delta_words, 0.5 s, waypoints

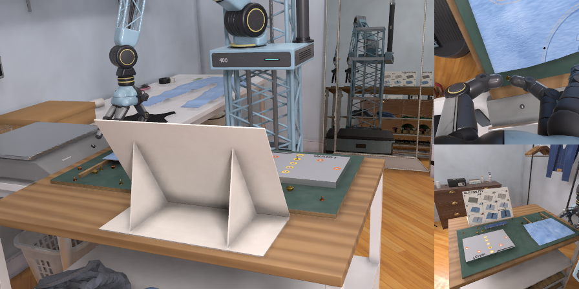R -346 456 1734, 0 100 -1, -66 -1 -75, 13, tips 0 -19 158, 30 124 157, 0 17 160, -30 124 157. Base. Camera 520, -2 29 96, 100 7 0

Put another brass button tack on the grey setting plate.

R left 26 down 28 away 16 tipaway 1 open 1t500499499i500499500m500500500r500500500 B500500500
